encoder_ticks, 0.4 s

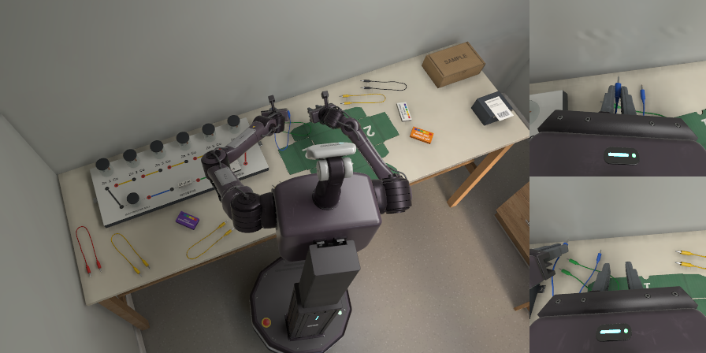R joints 24 22 -28 90 -25 -49 -135, 665 -117 992, 73 20 -66, 26 -96 0, 27. L joints 61 21 -84 69 -20 -44 -80, 711 53 947, 75 -5 -66, -2 -100 4, 10. Torso joints 839. Base. Camera -454 238 2612, 45 -6 -89, -13 -99 0
2322,2298,1734,3078,1761,1485,512,27,2741,2290,1093,2831,1823,1545,1139,10,839,0,0,2048

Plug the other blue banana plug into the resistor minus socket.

2445,2193,1371,2960,2243,1331,535,30,2712,2487,1093,2982,1840,1686,1123,0,839,0,0,2048
